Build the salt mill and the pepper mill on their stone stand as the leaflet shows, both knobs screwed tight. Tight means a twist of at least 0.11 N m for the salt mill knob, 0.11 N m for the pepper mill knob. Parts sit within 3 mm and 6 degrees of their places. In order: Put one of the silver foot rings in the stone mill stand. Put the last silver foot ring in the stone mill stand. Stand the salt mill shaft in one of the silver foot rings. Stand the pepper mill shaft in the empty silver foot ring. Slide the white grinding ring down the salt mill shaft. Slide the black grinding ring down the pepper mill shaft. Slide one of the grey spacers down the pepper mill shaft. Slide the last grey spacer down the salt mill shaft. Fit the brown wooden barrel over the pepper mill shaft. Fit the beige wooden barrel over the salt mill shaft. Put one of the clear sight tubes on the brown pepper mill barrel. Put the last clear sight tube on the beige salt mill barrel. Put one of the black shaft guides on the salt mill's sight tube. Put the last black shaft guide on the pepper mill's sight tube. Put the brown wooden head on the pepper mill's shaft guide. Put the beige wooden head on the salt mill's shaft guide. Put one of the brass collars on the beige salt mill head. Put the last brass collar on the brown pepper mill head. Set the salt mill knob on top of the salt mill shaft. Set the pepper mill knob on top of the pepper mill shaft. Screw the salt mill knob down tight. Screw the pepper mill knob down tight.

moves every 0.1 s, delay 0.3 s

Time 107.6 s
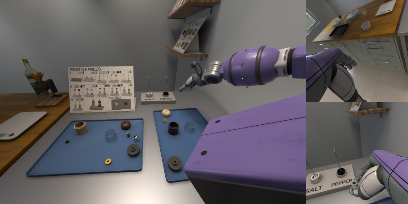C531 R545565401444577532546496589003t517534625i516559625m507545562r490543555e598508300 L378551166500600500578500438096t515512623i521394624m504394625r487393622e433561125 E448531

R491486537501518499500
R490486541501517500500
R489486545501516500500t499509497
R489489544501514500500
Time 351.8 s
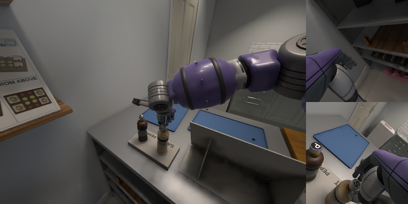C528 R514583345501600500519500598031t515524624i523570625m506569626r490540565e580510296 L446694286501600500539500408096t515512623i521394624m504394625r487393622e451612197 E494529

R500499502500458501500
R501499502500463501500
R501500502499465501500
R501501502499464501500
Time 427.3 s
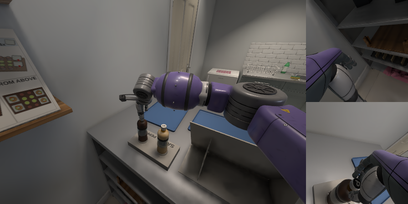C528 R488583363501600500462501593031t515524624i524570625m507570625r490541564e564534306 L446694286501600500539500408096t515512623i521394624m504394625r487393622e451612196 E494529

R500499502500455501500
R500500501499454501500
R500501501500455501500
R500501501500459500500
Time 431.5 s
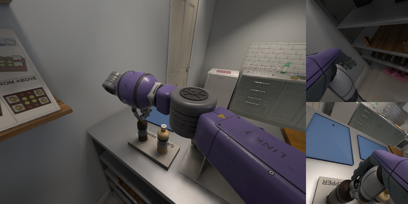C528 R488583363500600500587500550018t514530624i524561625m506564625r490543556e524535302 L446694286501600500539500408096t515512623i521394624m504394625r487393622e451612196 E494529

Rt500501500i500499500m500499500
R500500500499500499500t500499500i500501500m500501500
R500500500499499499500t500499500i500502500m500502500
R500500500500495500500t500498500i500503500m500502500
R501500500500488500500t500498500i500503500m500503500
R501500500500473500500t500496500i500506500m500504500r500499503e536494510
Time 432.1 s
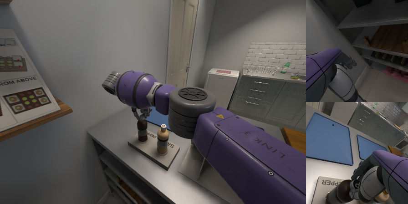C528 R488583363501600499586500550020t514529624i524562626m506565626r490543556e523535302 L446694286501600500539500408096t515512623i521394624m504394625r487393622e451612196 E494529

R500500501500459500500t501497500m500503500r500499505
R501500500499449501500r500499505
R501501499499444501500t501499500r500499506e561498505
R501500499500442501500r500499505
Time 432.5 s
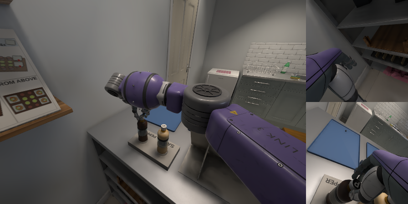C528 R488583364501600500561499579029t514525624i524568625m506570625r490542558e537533306 L446694287501600500539500408096t515512623i521394624m504394625r487393622e451612197 E494529

R500500499500442500500r500499504
R500500500499445501500e537506495
R500499501499449501500r500499501
R500499501500452501500
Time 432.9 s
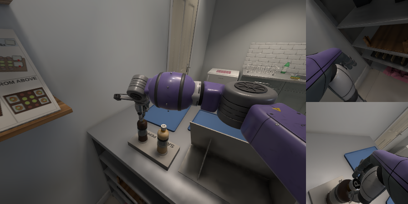C528 R488583363502600500481500598030t515524624i524569625m506570626r490541565e560534306 L446694286501600500539500408096t515512623i521394624m504394625r487393622e451612196 E494529

R500500501500453501500r500500501
R501500502500454501500
R500500501500454501500
R500500501500455501500
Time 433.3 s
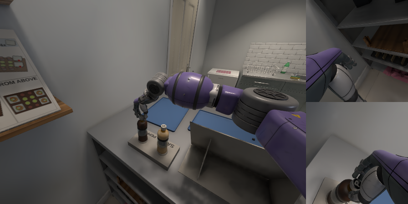C528 R488583363502600500426501567030t515524624i524569625m506570626r490540566e567537305 L446694286501600500539500408096t515512623i521394624m504394625r487393622e451612197 E494529

R500500501500460500500
R499500500500467500500
R499500500500479500500
R500500500500490500500
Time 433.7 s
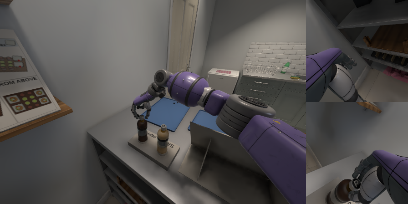C528 R488583364500600501400500508030t515524624i524569625m506570626r490540566e559542306 L446694286501600500539500408096t515512623i521394624m504394625r487393622e451612196 E494529

hold
hold
R500500500501500499500
hold
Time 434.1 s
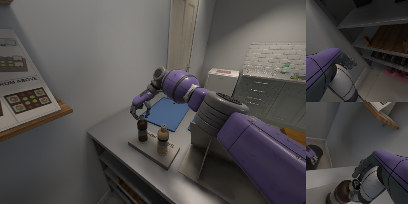C528 R488583364499600500402499481030t515524624i524569625m506570626r490540566e543540306 L446694286501600500539500408096t515512623i521394624m504394625r487393622e451612197 E494529

hold
hold
Rt500505500i500495500m500494500
hold
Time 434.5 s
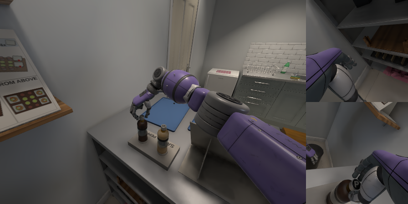C528 R488583364500600501402500481030t515524624i524569625m506570626r490540566e544540306 L446694286501600500539500408096t515512623i521394624m504394625r487393622e451612197 E494529

Rt500505500i500495500m500494500
R500500500500501500500t500505500i500494500m500495500
Rt500502499i500499499m500498499
R500500500500501500500t501506498i499497499m500497498r500500498
R500501500500504500500t501511496i499496498m500496497r500500497
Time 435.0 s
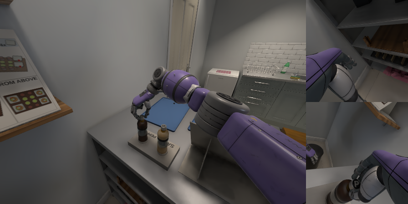C528 R488583364500600501402500481021t515528625i524565626m506564626r490540566e544540306 L446694286501600500539500408096t515512623i521394624m504394625r487393622e451612197 E494529

R500500500500509500500t501513497i499495499m499495498
R501500501500520500500t501512497i499494498m499494498r500500497e533503500
R501500501500531500500t502512497r500500497
R500500499500539500500t502512497i499493498m500493498
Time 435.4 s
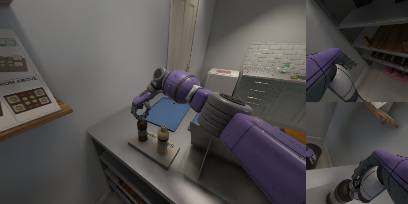C528 R488583364500600501401500488018t514530624i524564625m506563625r490540564e548541307 L446694286501600500539500408096t515512623i521394624m504394625r487393622e451612196 E494529

R499500499500543501500r500500497
R499500499500544501500t502513496m500494498
R500500499500545501500r500501497
R500500500500546501500e500497500
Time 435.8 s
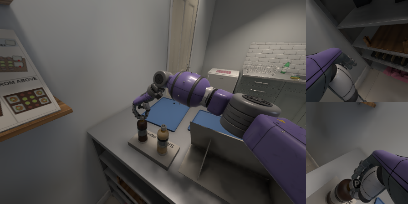C528 R488583364501600501406501534018t514530624i524563625m506563625r490540561e561541306 L446694286501600500539500408096t515512623i521394624m504394625r487393622e451612197 E494529

R499500500500549500500
R499500501500553500500r500501498
R499500501500557500500
R499500501500554500500
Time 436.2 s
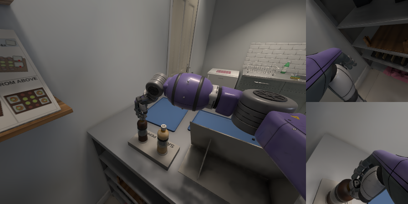C528 R488583364501600500455500589017t514530624i524563625m506562625r490541558e565538306 L446694287501600500539500408096t515512623i521394624m504394625r487393622e451612197 E494529

R500500500500540499500e463495502
R500500499500526499500
R501499499500512499500
R500499500500504500500
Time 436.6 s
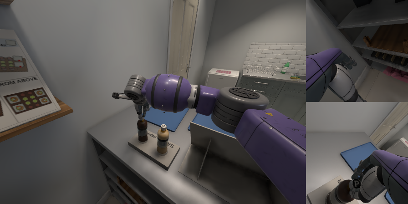C528 R488583364500600500521500598017t514530624i524563625m506563625r490542556e554537307 L446694287501600500539500408096t515512623i521394624m504394625r487393622e451612197 E494529

hold
R500500500
hold
Rt502508498i499496499m500496499r500501500
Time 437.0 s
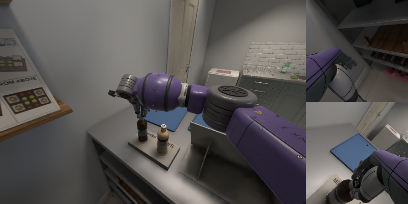C528 R488583364500600500537500593017t514530624i524563625m506563625r490542556e547535307 L446694286501600500539500408096t515512623i521394624m504394625r487393622e451612196 E494529

Rt500501500i500499500m500499500r500501500
R500500500500499500500t500499500i500501500m500501500r500499500
Rt500499500i500502500m500502500r500499500
R500500499499494500500t500498500i500502500m500502500
R500500499499481500500t500498500i500503500m500503500
R500500499500467500500t500496500i500504500m500504500
R501500500500453501500m500504500r500499503e540503498
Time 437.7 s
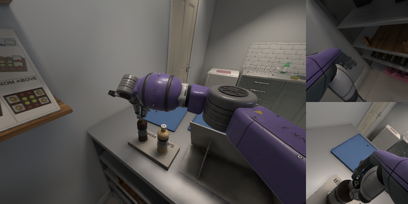C528 R488583364501600500533500594022t514528624i524566625m506565626r490542556e548535307 L446694286501600500539500408096t515512623i521394624m504394625r487393622e451612196 E494529

R501500500499446501500r500499505
R501499500500446500500t501499500r500499505
R500500500500450501500m500501500r500499506
R500500501500452501500r500499505
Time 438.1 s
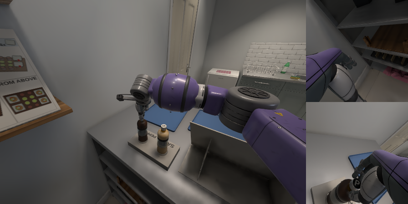C528 R488583363501600499481501598029t514525624i524569625m506569626r490541557e558536306 L446694286501600500539500408096t515512623i521394624m504394625r487393622e451612196 E494529

R500500501500454501500r500500504
R500500501500454501500
R500500501500454500500i499500500
R499500500500462500500
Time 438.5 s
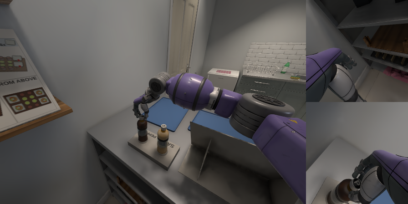C528 R488583363501600500420501560030t515524624i524570625m506570626r490540565e567540305 L446694286501600500539500408096t515512623i521394624m504394625r487393622e451612196 E494529

R499500500500471501500
R500500500500483500500
hold
hold
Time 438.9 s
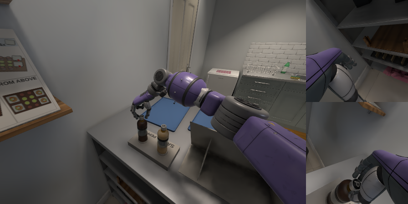C528 R488583363500600500400500499030t515524624i523570625m506570626r490540566e553543306 L446694286501600500539500408096t515512623i521394624m504394625r487393622e451612196 E494529

hold
Rt500501500i500499500m500498500
Rt500504500i500495500m500494500
hold
R500500500500501500500t500504500i500495500m500494500
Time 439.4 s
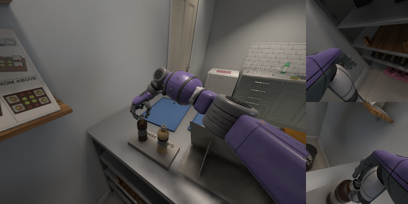C528 R488583363500600500400500494030t515524624i523569625m506570626r490540566e550542307 L446694286501600500539500408096t515512623i521394624m504394625r487393622e451612196 E494529

Rt500504500i500495500m500494500
R500500500500502500500t500499500i500495500m500499499
R500500500500506500500i500495500
R500501500500511500500t500502500i500499500m500497499e518500499
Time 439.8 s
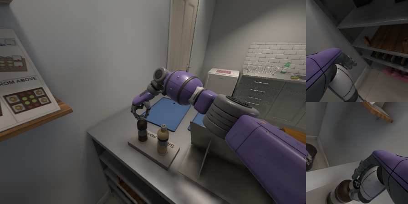C528 R488583364500600500400500495021t515528624i523563625m506563626r490540566e550542307 L446694286501600500539500408096t515512623i521394624m504394625r487393622e451612196 E494529

R501500500500514500500t501514497i499496498m500492498r500500499
R501500500500515500500t502523493i499492497m500488496r500500497
R500500500500515501500t502523492
R500500500500514501500t502523493i499491497m499487495r500500497
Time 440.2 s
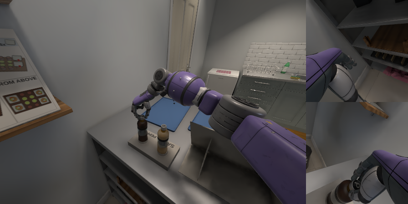C528 R488583363501600500400501509019t515528625i523561625m506562626r490540566e556542306 L446694286501600500539500408096t515512623i521394624m504394625r487393622e451612196 E494529

R500500500500514500500m499486494r500500497
R500500500500515500500t502522493i498490497
R500500500500515500500t502523492r500500497
R500500500500514500500i498490496m499485493r500501497
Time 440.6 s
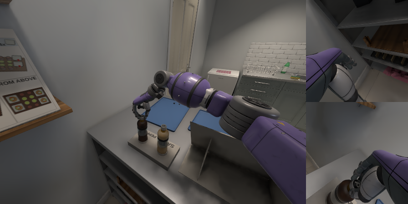C528 R488583363500600500404500528016t515530624i524560625m506562626r490540562e561543306 L446694286501600500539500408096t515512623i521394624m504394625r487393622e451612196 E494529

R500500500500514500500t503524491
R500500500500514500500t503525491r500501498
R500500500500514500500e505492499
R501500500500515500500t502526490i498489496m499484493r500501498
